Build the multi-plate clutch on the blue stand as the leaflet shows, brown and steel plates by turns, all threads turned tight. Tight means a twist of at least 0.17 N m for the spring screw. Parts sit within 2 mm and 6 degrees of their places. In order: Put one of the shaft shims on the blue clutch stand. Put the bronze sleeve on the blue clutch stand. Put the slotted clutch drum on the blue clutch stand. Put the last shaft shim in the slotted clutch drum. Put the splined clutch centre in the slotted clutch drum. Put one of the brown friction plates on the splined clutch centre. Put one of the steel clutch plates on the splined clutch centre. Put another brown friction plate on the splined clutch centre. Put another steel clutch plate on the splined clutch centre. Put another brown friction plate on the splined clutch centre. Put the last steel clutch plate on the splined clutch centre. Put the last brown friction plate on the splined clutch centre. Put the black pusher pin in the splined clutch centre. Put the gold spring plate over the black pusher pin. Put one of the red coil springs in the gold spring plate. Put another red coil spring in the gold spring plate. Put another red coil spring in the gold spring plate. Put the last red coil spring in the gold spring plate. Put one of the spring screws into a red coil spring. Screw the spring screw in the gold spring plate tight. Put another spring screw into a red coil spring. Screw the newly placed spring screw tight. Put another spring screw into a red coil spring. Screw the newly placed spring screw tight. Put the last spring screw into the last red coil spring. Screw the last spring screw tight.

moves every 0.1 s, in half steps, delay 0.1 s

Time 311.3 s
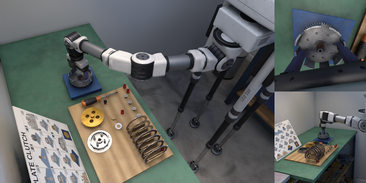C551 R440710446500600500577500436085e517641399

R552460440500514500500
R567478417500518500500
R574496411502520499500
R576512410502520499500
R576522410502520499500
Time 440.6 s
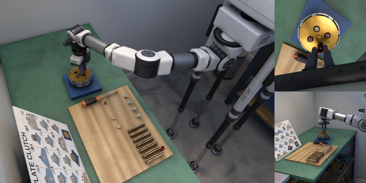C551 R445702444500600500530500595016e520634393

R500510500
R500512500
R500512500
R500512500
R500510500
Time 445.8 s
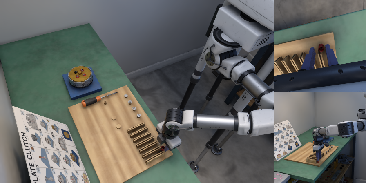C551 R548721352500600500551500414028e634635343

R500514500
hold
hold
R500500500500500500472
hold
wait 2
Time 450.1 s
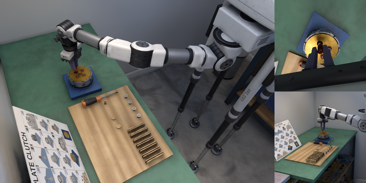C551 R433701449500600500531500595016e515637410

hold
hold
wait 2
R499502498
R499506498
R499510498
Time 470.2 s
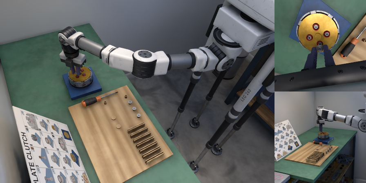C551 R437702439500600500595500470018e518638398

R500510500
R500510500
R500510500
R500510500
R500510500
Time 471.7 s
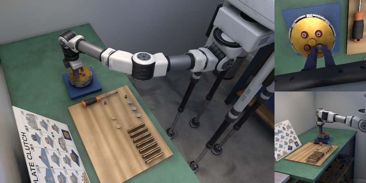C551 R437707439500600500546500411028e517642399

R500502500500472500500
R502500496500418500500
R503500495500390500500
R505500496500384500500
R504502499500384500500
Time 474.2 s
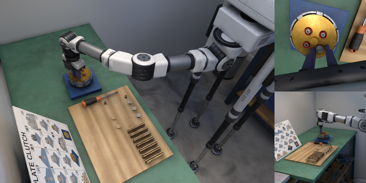C551 R437708439500600500590500456025e518642398

R504500499500384500500
R504500499500384500500
R504500499500390500474
R503502500500420500500
R501502502500462500500
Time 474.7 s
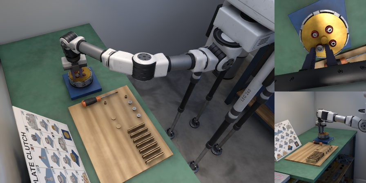C551 R438708439500600500589500547025e518640397

R498500501500526500500
R497500500500582500500
R496500501500610500500
R496500501500616500500
R496500501500618500500
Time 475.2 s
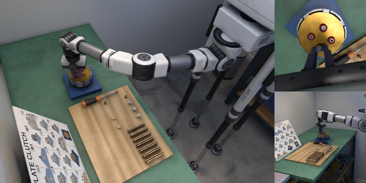C551 R437708439500600500600500496018e518641397

R497500503500618500500
R497498503500616500500
R498498504500610500510
R498500504500580500507
R500500503500538500500
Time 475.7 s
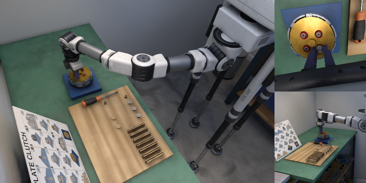C551 R436708439500600500546500411018e517643398

R502500499500472500500
R502500496500418500500
R503500495500390500500
R503500497500384500500
R503500497500382500500
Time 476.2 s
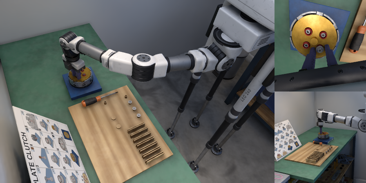C551 R437708439500600500590500456025e518642398

R504500499502384499500
R504500499502384499500e505486496
R506500501500390500474
R504500502500420500500
R501502502500454500500
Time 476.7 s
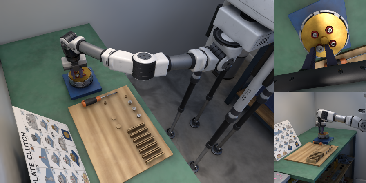C551 R438708439500600500589500547020e518640397

R500500500500480500500
hold
hold
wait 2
R497500500500546500500
R496500498500592500500
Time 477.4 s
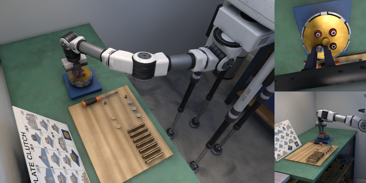C551 R438708439500600500585500552018e518640397

R494500499500616500500
R496500501500616500500
R496500501500616500500
R496500501500616500500
R497500503500618500500
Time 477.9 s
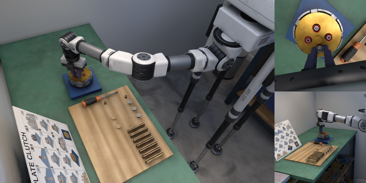C551 R437708439500600500590500456018e517642398

R497498503498612501510
R498498504500580500507
R498498501500538500500
R502500499500472500500
R502500496500416500500
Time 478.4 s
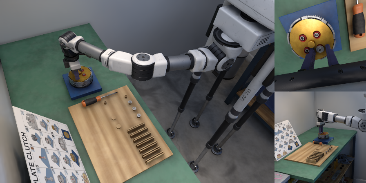C551 R436708440500600500542500409028e517643399

R503500497501388502500
R503498497501384502500
R506498498500384500500
R504498499502384499500
R504500499500384500500
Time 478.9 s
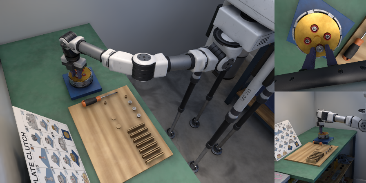C551 R437707439500600500599500486025e518641397

R504500499500390500474
R504500502500420500500
R501500502500462500500
R498500501500526500500
R497500500500582500500
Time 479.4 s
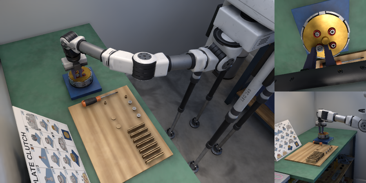C551 R438707439500600500587500549019e518640397

R496500501500612500500
R496500501500616500500
R496500501500616500500
R497500503500618500500
R497500503500618500500
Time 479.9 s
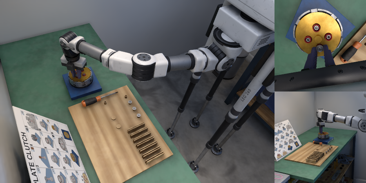C551 R437707439500600500590500456018e518642398

R498500504500610500510
R498500504500580500507
R500500503500538500500
R502500499500472500500
R503500497500418500500
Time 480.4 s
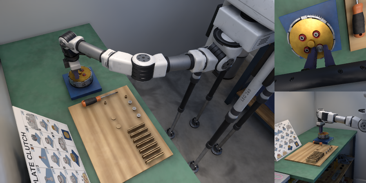C551 R436707439500600500544500410022e517643398

R502500496500390500500
R503500497500384500500
R503498497500382500500
R504498499501382502500
R504500499501384502500
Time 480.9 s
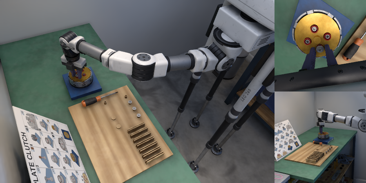C551 R437707439500600499599500486025e518641397

R504502499502390499474
R503500500502420499500
R501500502500462500500
R500500500500528500500
R497500500500582500500
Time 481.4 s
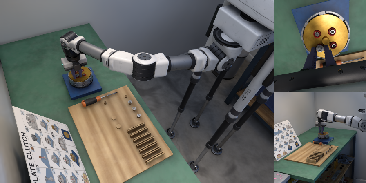C551 R438707439500600500587500549019e518640397

R496500501500610500500
R496500501500616500500
R496500501500618500500
R497500503500618500500
R497500503497616500500
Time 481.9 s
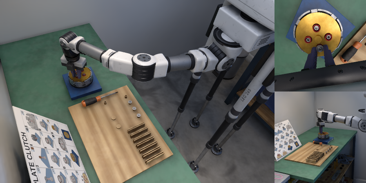C551 R437707439500600500589500455018e518642397

R498500504497610500510
R500500503500580500507
R500500500500538500500
R502500499500472500500
R502500499500418500500
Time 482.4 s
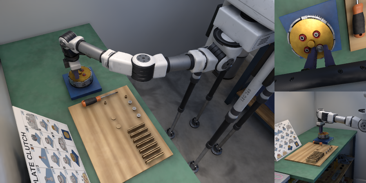C551 R437707439500600500544500410020e517643398

R502500496500390500500
R503500495500384500500
R505500496502382499500
R504500499502384499500
R504500502500384500500e503484500
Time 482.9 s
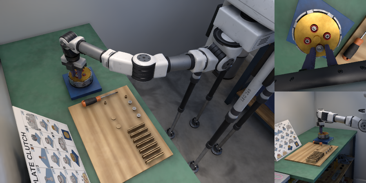C551 R437707439500600500599500486025e518642397

R504500502500390500474
R504500502500420500500
R503498500500454500500
R500500500500480500500
R500500500
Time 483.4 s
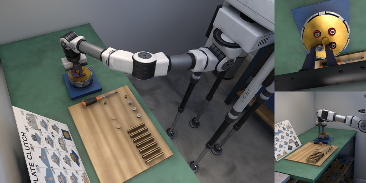C551 R438707439500600500586500552025e518639397

hold
hold
hold
hold
R497500500500546500500
R496500498500594500500
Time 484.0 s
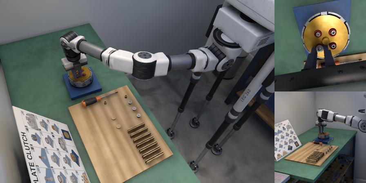C551 R438707439500600500589500545018e518639397

R494500499500616500500
R496500501500616500500
R496500501500616500500
R497500503500616500500
R497500503500616500500
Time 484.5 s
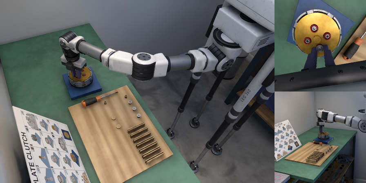C551 R437707439500600500584500446018e518642398

R497500503500610500510
R498500504500580500507
R500500503500538500500
R500500500500474500500
R503502497500418500500
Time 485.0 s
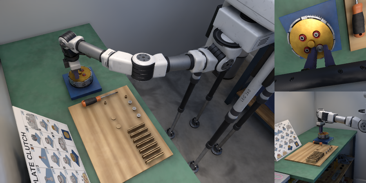C551 R437707439500600500550500413018e517642399

R503502497500388500500
R503502497500384500500
R503500497500384500500
R505500496500384500500
R506500498501382502500
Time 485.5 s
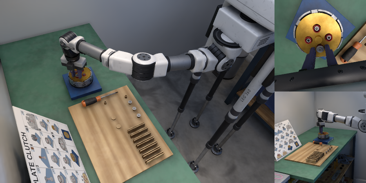C551 R437708439500600500600500496025e518641398

R506500501501388502474
R504500502500420500500
R500500500500464500500
R497500500500528500500
R497500500500582500500
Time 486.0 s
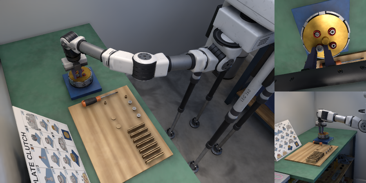C551 R438708439500600500587500549018e518640397

R496500501500610500500
R496500501500616500500
R496500501500616500500
R497498503500618500500
R495498504498618501500
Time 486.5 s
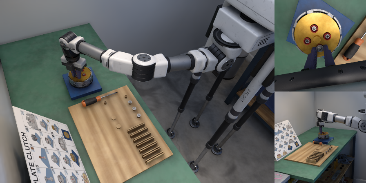C551 R437708439500600500584500446018e518642398

R498498504498610501510
R498498504500580500507
R498500501500538500500
R502500499500472500500
R502502496500418500500
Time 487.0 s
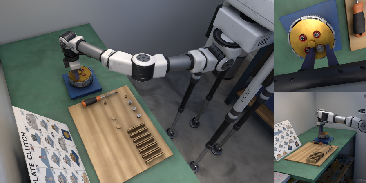C551 R437708440500600500550500413025e517643398

R502500496500390500500
R503500497502384499500
R506498498502382499500
R506500498500382500500
R504500499500384500500
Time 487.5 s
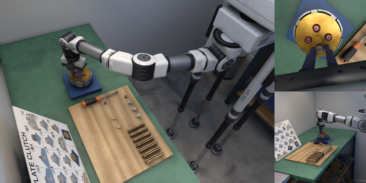C551 R437707439500600500599500486025e518642398

R504502502500390500474
R504500502500420500500
R501500502500462500500
R499500498501528502500
R497500500500582500500
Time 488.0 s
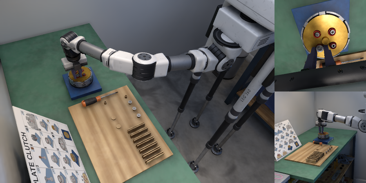C551 R438707439500600500590500543019e518641397

R494500499500610500500
R496500501500616500500
R496500501500618500500
R497500503500618500500
R497500503500616500500
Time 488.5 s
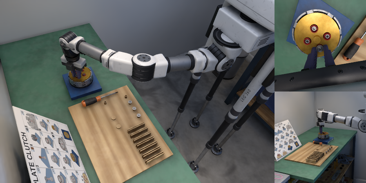C551 R437708439500600500584500446018e518643398

R497500503498610501510
R498500504498580501507
R498500501500538500500
R502500499500472500500
R502500496500418500500
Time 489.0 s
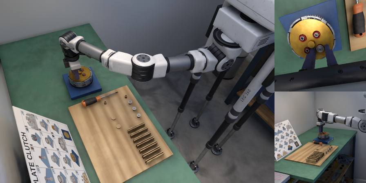C551 R436708439500600500544500410025e517643398

R502500496500390500500
R503500497502384499500
R504500499500382500500e505484496
R504500499501382502500
R504498499501384502500
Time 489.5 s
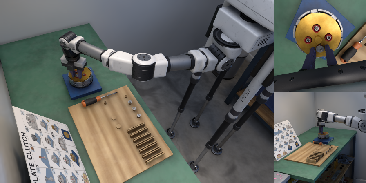C551 R437707439500600500600500496025e518640397

R506500501502390499474
R504500502500420500500
R501500502500454500500
R500500500500482500500
hold
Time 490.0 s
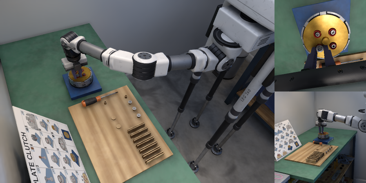C551 R438708439500600500584500554018e518639397

hold
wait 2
R499500498500546500500
R496500498500592500500
R494500499500614500500
R496500501500616500500
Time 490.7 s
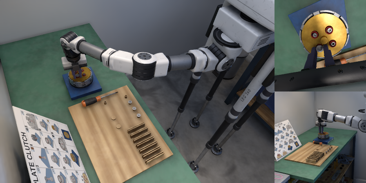C551 R438708439500600500597500526018e518640397

R496500501500616500500
R497498503500616500500
R497498503498616501500
R498498504498612501510
R498498504500580500507
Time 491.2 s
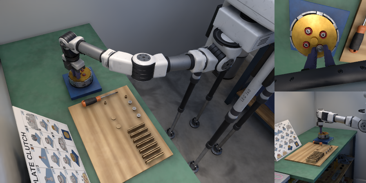C551 R437708439500600500572500430018e517642398

R498500501500538500500
R500498500500474500500
R502500496500418500500
R505500496500388500500
R505500496502384499500
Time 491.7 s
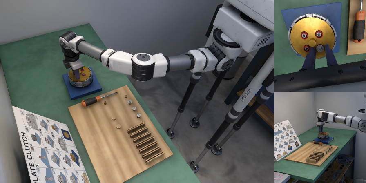C551 R437708439500600500572500431025e517642398

R504500499502384499500
R503502497500382500500
R504502499500382500500
R506500501500390500474
R504500502500420500500
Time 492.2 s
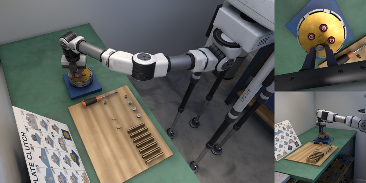C551 R438708439500600500599500517025e518641397

hold
R497500500500528500500
R496498498500582500500
R496498501500610500500
R496498501500616500500
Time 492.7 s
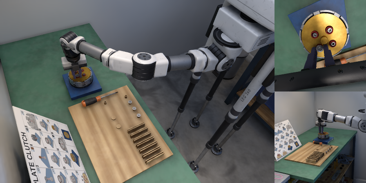C551 R438708439500600500599500516018e518641397

R496498501500616500500
R497498503500616500500
R497498503500616500500
R498498504500612500510
R498498504500582500507
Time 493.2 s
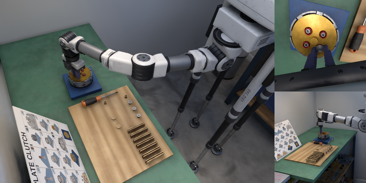C551 R437708439500600500564500424018e517643398

R500498503500538500500
R502498499500472500500
R503498497501418502500
R503500495501390502500
R502502496502384499500
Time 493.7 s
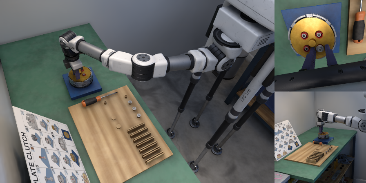C551 R437707439499600500572500430025e518642398

R503500497502382499500
R506500501500382500500
R506500501500384500500
R504500499500390500474
R503502500500420500500
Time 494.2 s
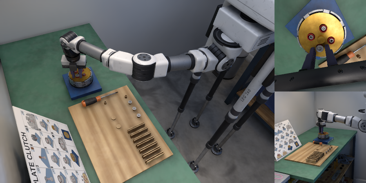C551 R438707439500600500596500526025e518641397

R501500502500462500500
R498500501500528500500
R497500500500582500500
R497500500500610500500
R496498501500616500500
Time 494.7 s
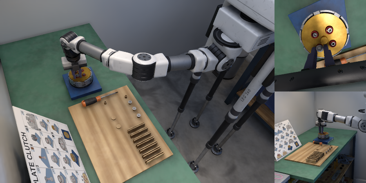C551 R438708439500600500599500516018e518641397

R496498501500618500500
R497498503500616500500
R497498503500616500500
R498498504500610500510
R498498504500580500507
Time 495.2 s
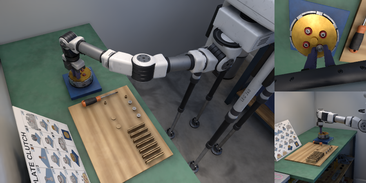C551 R437708439500600500564500423018e517643398

R498498501500538500500
R502500499500474500500
R502502496500418500500
R502502496500388500500
R503500497502384499500
